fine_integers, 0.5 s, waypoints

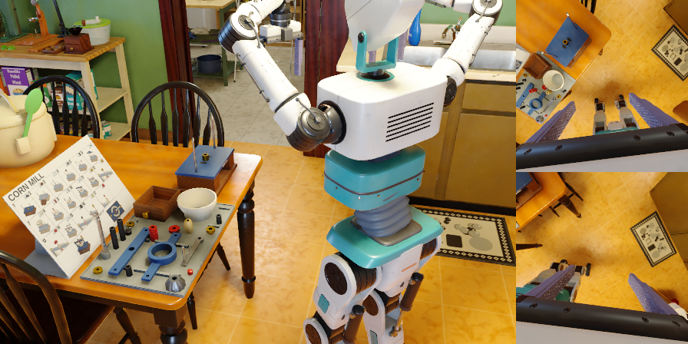R 363 -355 1215, 0 0 -100, 0 -100 0, 128. L 437 52 1218, 0 0 -100, 0 -100 0, 128. Base. Camera -841 948 1732, 74 -46 -49, -54 -84 -3
36325,-35511,121545,31412,-16,54,12800,43692,5201,121829,31407,26,69,12800,0,0,0

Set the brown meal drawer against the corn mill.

36420,-35506,121513,31416,-16,8,12800,43774,5160,121786,31407,27,15,12800,11755,-228,-347
